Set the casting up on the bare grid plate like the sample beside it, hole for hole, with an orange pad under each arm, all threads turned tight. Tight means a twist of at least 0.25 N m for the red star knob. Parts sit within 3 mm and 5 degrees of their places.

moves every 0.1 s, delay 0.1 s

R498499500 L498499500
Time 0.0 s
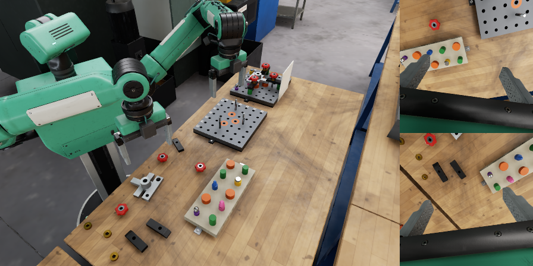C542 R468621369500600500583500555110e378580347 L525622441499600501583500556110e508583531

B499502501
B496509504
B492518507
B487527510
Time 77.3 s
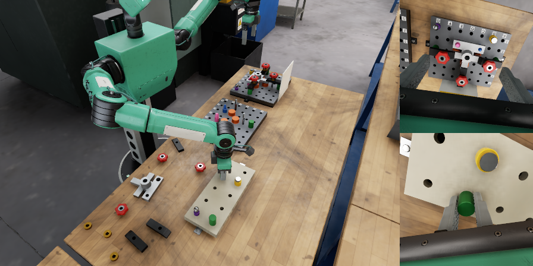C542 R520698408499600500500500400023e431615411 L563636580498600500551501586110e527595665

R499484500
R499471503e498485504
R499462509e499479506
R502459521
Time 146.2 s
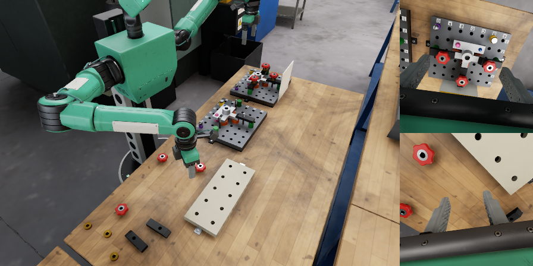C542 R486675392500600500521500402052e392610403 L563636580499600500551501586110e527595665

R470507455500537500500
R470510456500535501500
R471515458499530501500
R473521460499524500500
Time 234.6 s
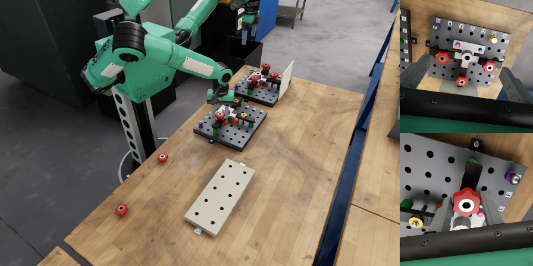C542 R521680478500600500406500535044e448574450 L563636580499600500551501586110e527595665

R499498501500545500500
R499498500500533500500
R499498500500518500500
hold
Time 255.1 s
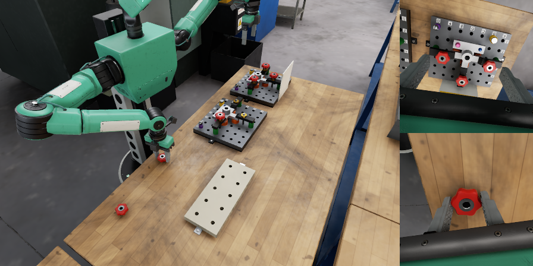C542 R458702436499600500590501456044e378615402 L563636580499600500551501586110e527595665

R503470504500499500500e499486503
R510460511500495500500e507479504
R518456519500489500500e520475506
R525461526500482500500e533476507
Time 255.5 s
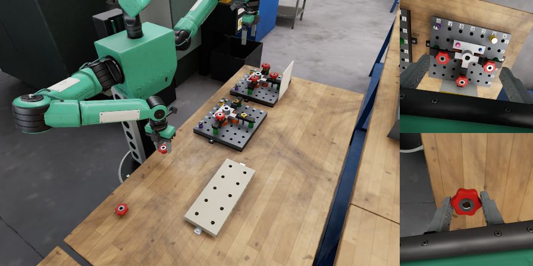C542 R463686441500600500593500463044e381607404 L563636580499600500551501586110e527595665

R531469531500475500500e543479508
R535477534500470500500e550483510
R537483536500468500500e553488511
R538487538501467500500e553492513
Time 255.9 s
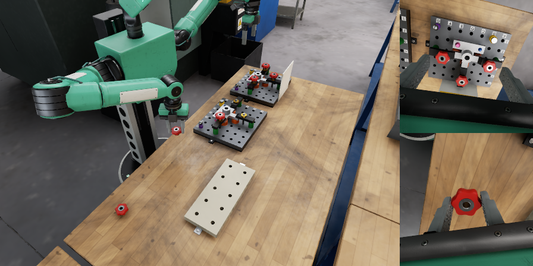C542 R479675455499600499600501506044e402599408 L563636580499600500551501586110e527595665

R538491538501466499500e553496516
R538494538500466499500e553500518
R538496537500467499500e552503520
R538498538501467500500e550506522
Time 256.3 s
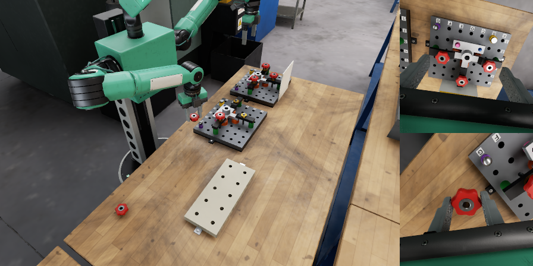C542 R497672471499600499584501555044e426598415 L563636580499600500551501586110e527595665

R538499538501467500500e549508525
R539499538500466499500e547510527
R539499538500466499500e545510530
R538499538500466499500e543512532
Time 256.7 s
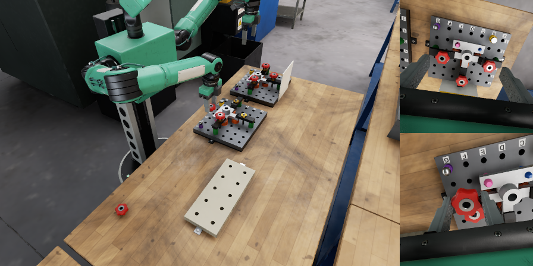C542 R516672487499600500545501589044e448602427 L563636580499600500551501586110e527595665

R538499537501468499500e540512534
R539499537501471499500
R538500537500476499500
R534501534500483499500
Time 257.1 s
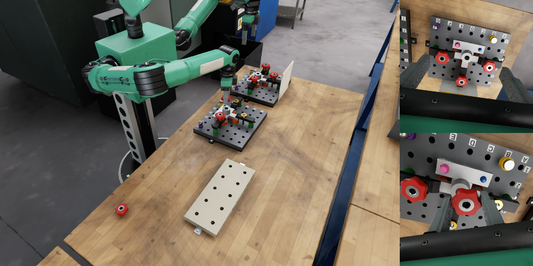C542 R534672504499600500503500600044e465607442 L563636580499600500551501586110e527595665

R528504528500490499500
R517507517
R506509506
R501507500
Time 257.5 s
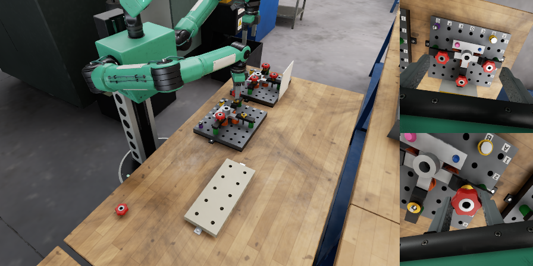C542 R543676512499600500494500600044e473611451 L563636580498600500551501586110e527595664

R499503499
hold
hold
hold
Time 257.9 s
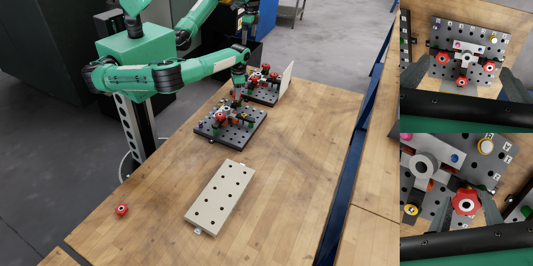C542 R543677512500600500494500600044e473612451 L563636580498600500551501586110e527595665

R499499499
hold
R498501499
R498504499
R499504499
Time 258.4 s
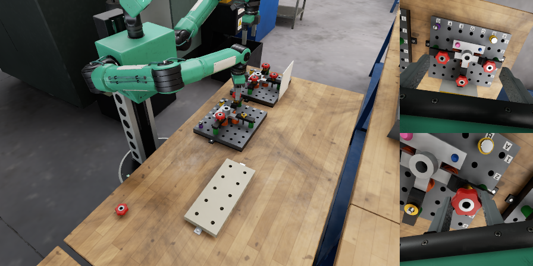C542 R543677512500600500494500600044e473612451 L563636580498600500551501586110e527595665

R499503500
R498503500
R498503500499503500500
R498502499499523500500
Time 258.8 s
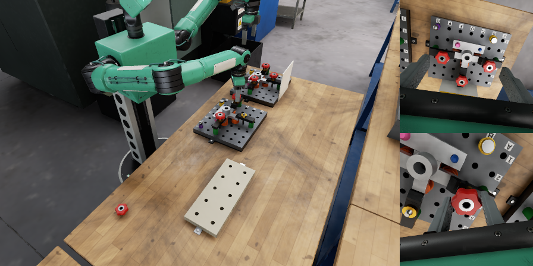C542 R543679512500600500495500600044e473613451 L563636580499600500551501586110e527595665

R499501499500544500500e500491505
R499501499500553500500
R499501499500555500500
R499501499500556500500
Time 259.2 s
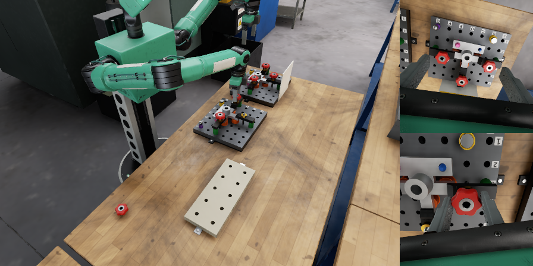C542 R543679512500600500556500583044e473608453 L563636580499600500551501586110e527595665

R499501499500555500500e499488507
R499501499500555499500
R499501499500556499500
R499501499500556499500
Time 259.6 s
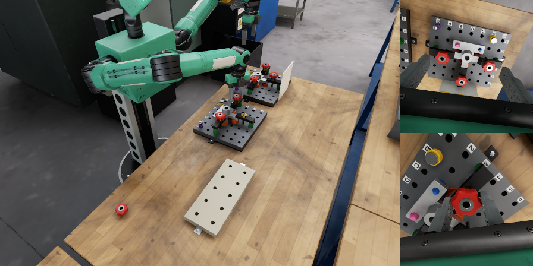C542 R543679512500600500599500514044e472603455 L563636580499600500551501586110e527595664

R499501499500556499500e499486510
R499501499500555499500
R499501499499555499500
R499501499499556499500
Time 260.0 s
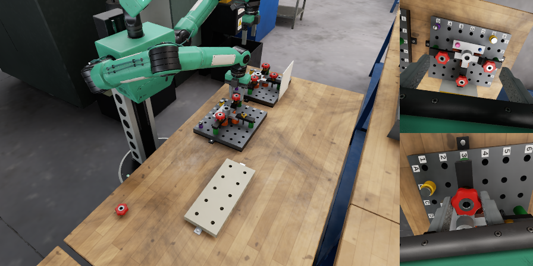C542 R543679512500600500577500436044e471597459 L563636580499600500551501586110e527595664

R499501499499555499500e498484515
R499500499499555499500
R499500499499556499500
R499500499499556500500e500492512
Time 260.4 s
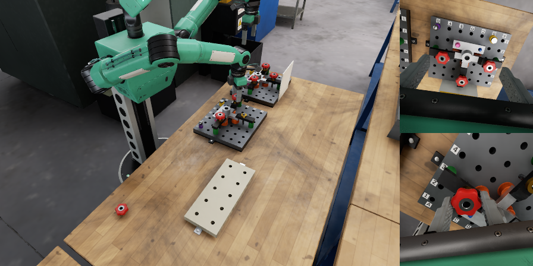C542 R543679512500600500504500400044e470590465 L563636580499600500551501586110e527595664

R499500499499555500500e501497507
R499500499499555500500e501500504
R499500499499555500500e501501503
R499500499499555500500e501501502
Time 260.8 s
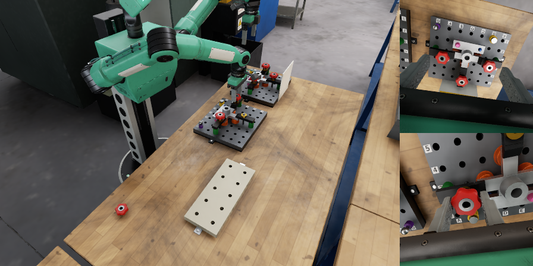C542 R543679512500600500428500430044e470588466 L563636580499600500551501586110e527595664

R499500499499555500500e502502502
R499500499499555500500e502503501
R499500500499553500500e501500504
R499500500500545500500
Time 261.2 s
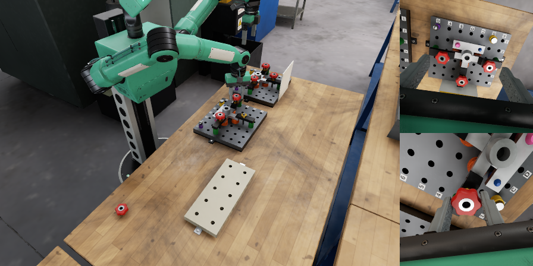C542 R543680512500600500400500507044e470588467 L563636580499600500551501586110e527595664

R499500500500535500500
R499500499499519500500
R499500499499506500500
hold
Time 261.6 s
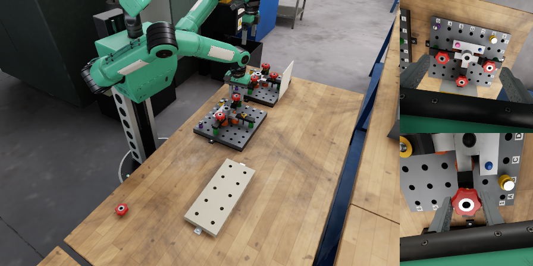C542 R543680512500600500412500547044e469586469 L563636580499600500551501586110e527595665

hold
R499500500500500500511
R499499500500496500500
R499499500499476500500
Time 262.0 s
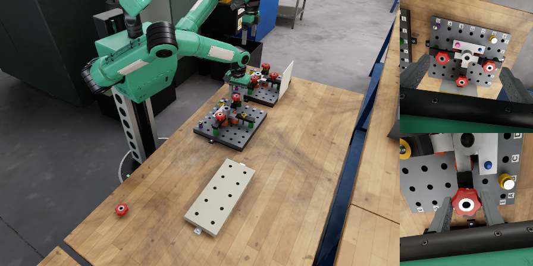C542 R543680512500600500411500546044e469586469 L563636580499600500551501586110e527595664

R499499500500456500500
R499499500500446500500
R499499500500444500500
R499500500500444500500
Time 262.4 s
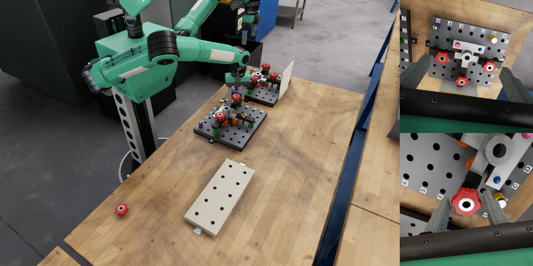C542 R543679512500600500403500474055e470592463 L563636580499600500551501586110e527595665

R498500500500445500500
R498499500500445500500
R498499500500446500500
R498499500500445500500
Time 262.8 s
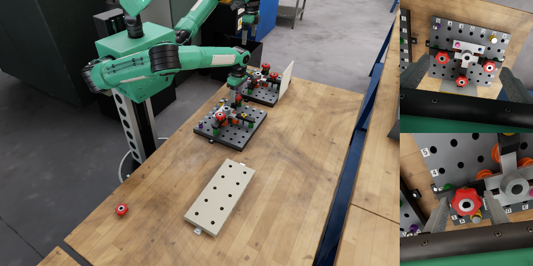C542 R543680512500600500455500411055e471600457 L563636580498600500551501586110e527595665

R499499500500445500500
R499499500500445500500e503513496
R498499500500445500500
R498499500500445500500
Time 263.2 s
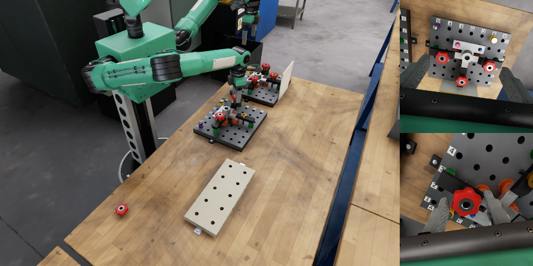C542 R543679512500600500536500407055e472605454 L563636580498600500551501586110e527595665

R498500500500445500500
R499499500500445500500
R499499500500445500500
R499499500500445500500e503511499
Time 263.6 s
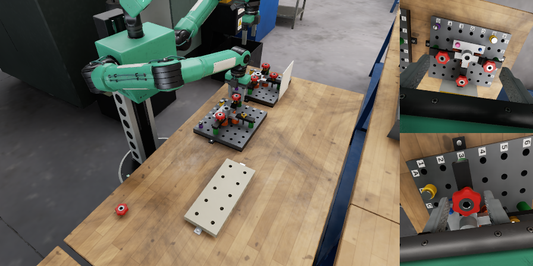C542 R543680512500600499593500464055e473611452 L563636580499600500551501586110e527595665

R498499500500445500500
R498499499500445500500
R498499500500445500500
R499499500500446500500
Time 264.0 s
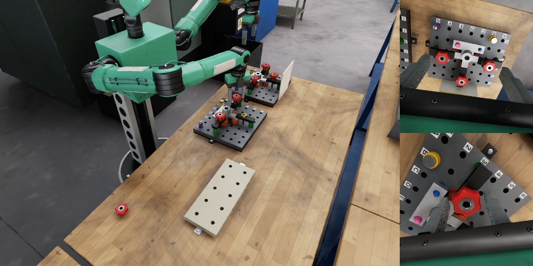C542 R543680512500600499589500546055e473616450 L563636580498600500551501586110e527595665

R499499500500446500500e502506501
R499500500500445500500
R498499500500446500500
R498499500500457500500
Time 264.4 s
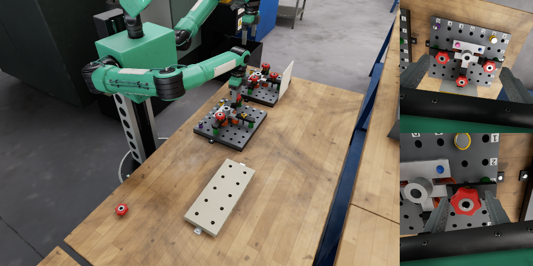C542 R543680512500600500526500596055e474619450 L563636580498600500551501586110e527595665

R498499499500469500500
R498499500500484500500
R499499500500495500500
hold
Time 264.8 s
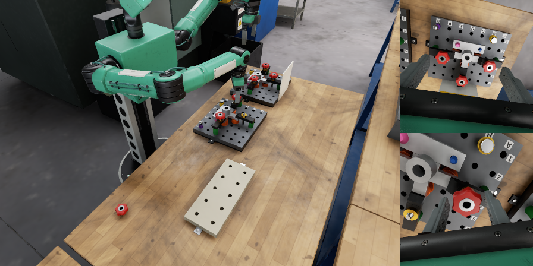C542 R543680512500600500497500600055e474620449 L563636580499600500551501586110e527595665

R499499500500500500460
R498499500500500500460
R498499500500500500460
R498499500500500500490
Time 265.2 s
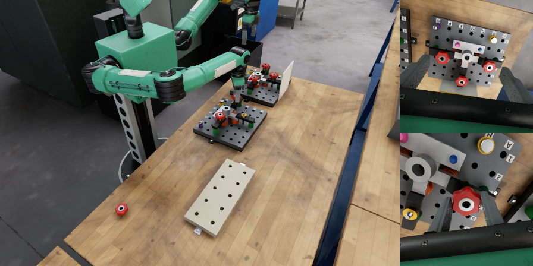C542 R543680512500600500497500600044e474620450 L563636580498600500551501586110e527595665

R498499500500504500490
R498499500500524500490
R498499500500544500500
R498499500500553500500
